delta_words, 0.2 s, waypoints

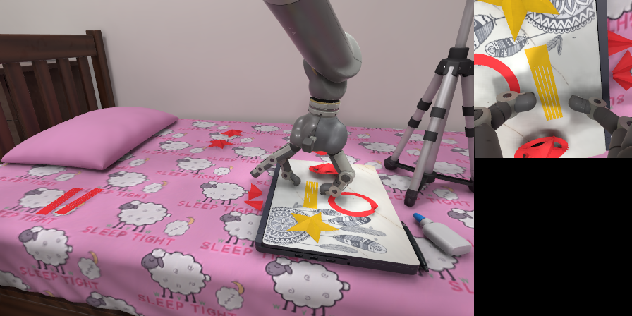R 159 319 573, -7 100 5, -85 -8 51, 44, tips 0 -35 159, 30 124 157, 0 32 160, -30 125 157. Camera 930, -1 39 92, 100 2 0

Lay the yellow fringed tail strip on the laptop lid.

R up 3 close 1t500501499i500500500m500500500r500499501
